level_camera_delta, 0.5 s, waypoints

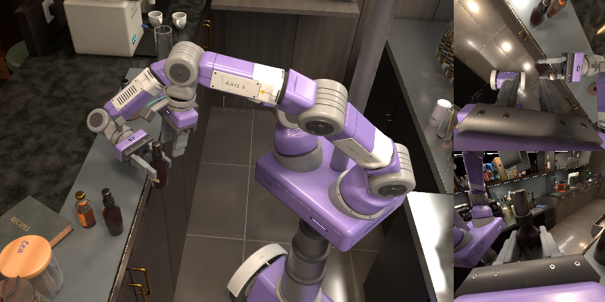R -159 788 774, 76 15 -63, -63 -1 -77, 42. L -113 667 734, -17 99 1, -57 -11 81, 42. Camera 890, 2 68 73, 100 -2 0

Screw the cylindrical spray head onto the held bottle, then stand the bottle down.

R397517484498548501490 L498497489500500504500
